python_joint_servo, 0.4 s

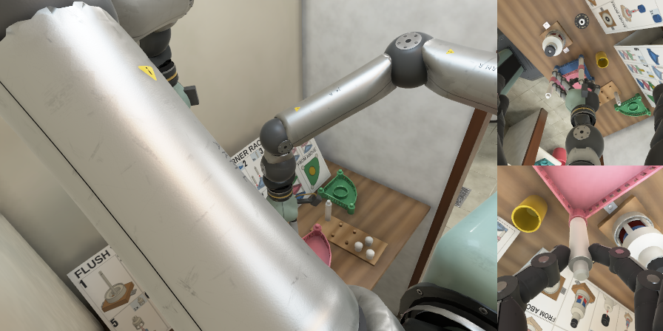R joints 92 6 -114 81 -65 6 15, 526 5 215, -2 3 -100, -88 48 3, 13, tips 0 -16 144, 23 86 142, 0 14 146, -23 86 142. L joints 135 16 -133 81 -71 47 -62, 599 174 536, -1 0 -100, 88 -47 -1, 126, tips 0 76 145, 23 -74 147, 0 -74 147, -23 -74 147. Torso joints 924. Base. Camera 80 309 916, 68 -36 -64, -55 -83 -12
right.servo_j([1.598, 0.101, -1.989, 1.420, -1.141, 0.113, 0.267])
right.gripper.move(0.013)
right.move_thumb(0.000, -0.016, 0.144)
right.move_index(0.023, 0.086, 0.142)
right.move_middle(0.000, 0.014, 0.146)
right.move_ring(-0.023, 0.086, 0.142)
left.servo_j([2.360, 0.279, -2.328, 1.407, -1.238, 0.821, -1.090])
left.gripper.move(0.126)
left.move_thumb(0.000, 0.076, 0.145)
left.move_index(0.023, -0.074, 0.147)
left.move_middle(0.000, -0.074, 0.147)
left.move_ring(-0.023, -0.074, 0.147)
torso.move(0.924)
base.move(0.000, 0.000, 0.000)

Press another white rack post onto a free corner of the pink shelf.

right.servo_j([1.569, 0.089, -2.006, 1.384, -1.122, 0.105, 0.247])
right.gripper.move(0.000)
right.move_thumb(0.000, 0.006, 0.133)
right.move_index(0.023, 0.089, 0.140)
right.move_middle(0.000, -0.022, 0.125)
right.move_ring(-0.023, 0.089, 0.140)
left.servo_j([2.353, 0.269, -2.336, 1.388, -1.237, 0.829, -1.100])
